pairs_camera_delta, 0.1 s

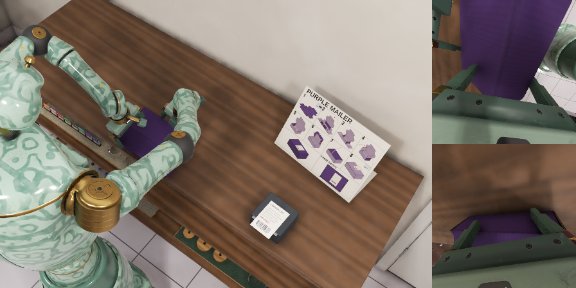R -151 -65 1771, -25 38 89, 75 65 -6, 109. L -296 -43 1665, 12 40 91, -60 76 -26, 110. Base. Camera 1493, 2 -56 -83

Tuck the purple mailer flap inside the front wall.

R: position x=-2 y=+1 z=+0 rotation rx=-0.1 ry=-0.5 rz=-0.3 grip=+1 | L: position x=+12 y=-9 z=+16 rotation rx=+1.8 ry=+1.0 rz=-0.6 | base forward=+0 left=+0 turn_left=+0.0
